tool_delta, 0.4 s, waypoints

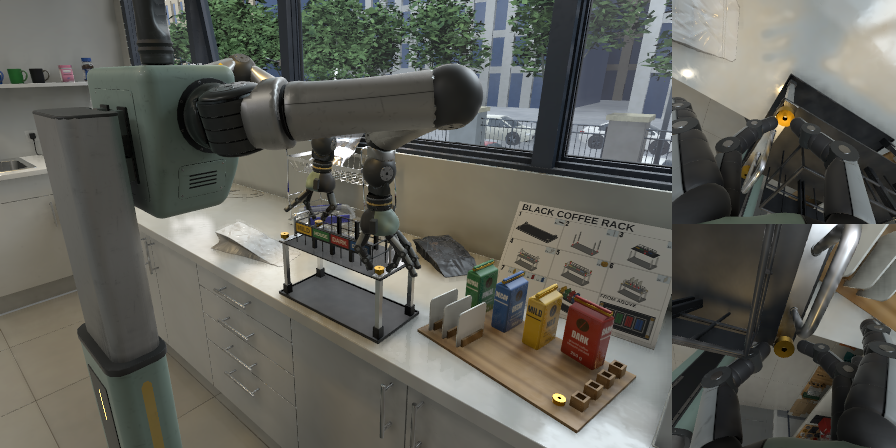R 98 449 937, 2 100 -2, 93 -2 -36, 30, tips 0 -25 145, 23 88 140, 0 23 146, -23 88 140. L -63 436 1282, -10 99 4, 95 11 -30, 13, tips 0 16 145, 23 -101 131, 0 -15 146, -23 -101 131. Base. Camera 661, -1 34 94, 100 2 0

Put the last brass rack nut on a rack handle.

R495518460501500517501t500500500i500513490m500501501r500514490 L500500500500500500501t500500500i500498499m500499500r500498499 B500500500
